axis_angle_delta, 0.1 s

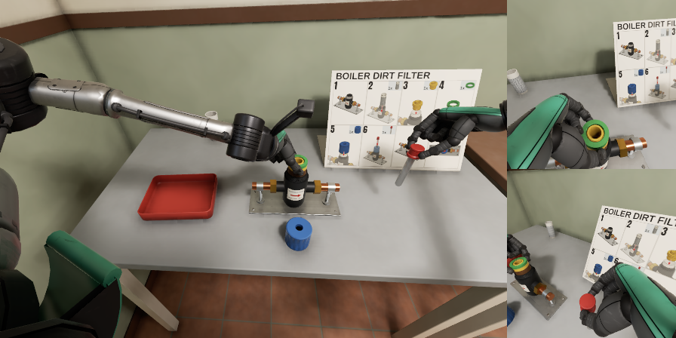R 626 -98 193, -39 46 -80, 77 64 0, 10, tips 15 29 124, 15 64 125, 7 45 62, -10 43 56, -22 42 51. L 518 144 150, 29 -47 -83, -85 -53 0, 26, tips 15 -17 124, 15 -73 125, 6 -43 73, -10 -41 65, -22 -39 59. Base. Head 27 38. Camera 115 40 503, 65 36 -67, 46 -89 -4

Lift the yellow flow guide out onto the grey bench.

right position: 0.0 0.0 0.0; gripper: 0.0; thumb: 0.1 1.2 -0.3; index: 0.2 -1.2 -0.3; middle: 0.0 0.0 0.0; ring: 0.0 -0.1 0.0; little: 0.1 0.0 0.0
left position: 0.0 0.0 0.0; gripper: 1.0; thumb: 0.1 -1.3 -0.2; index: 0.1 1.0 -0.2; middle: 0.0 0.0 -0.3; ring: 0.0 0.0 -0.3; little: 0.1 0.0 -0.3
base: 0.0 0.0 0.0
